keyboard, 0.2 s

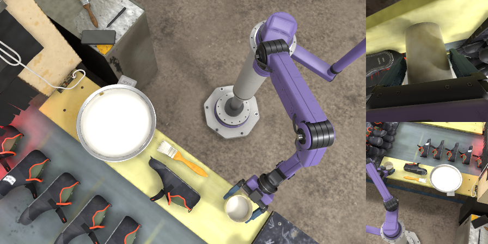R 182 1046 -58, -63 54 -56, 66 0 -75, 94. Camera 1108, -1 97 23, 100 1 0

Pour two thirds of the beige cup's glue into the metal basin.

> a4 f4 s4
